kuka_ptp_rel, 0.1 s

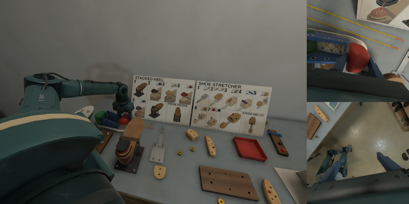R joints 28 128 -11 121 130 -91 18, 268 -398 401, 0 0 -100, 0 -100 0, 110. L joints 87 83 -110 82 93 -68 27, 382 561 86, 0 0 -100, 47 -88 0, 58. Torso joints 442. Base. Head 43 34. Camera 94 60 588, 60 56 -56, 68 -73 0

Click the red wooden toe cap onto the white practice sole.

R: PTP_REL {A1 0.06, A2 0.01, A3 -0.06, A4 0.07, A5 -0.02, A6 0.04, A7 0.02}
L: PTP_REL {A1 0.02, A2 -0.18, A3 -0.57, A4 -0.09, A5 0.14, A6 0.54, A7 0.04}
L: GRIP(48.1)
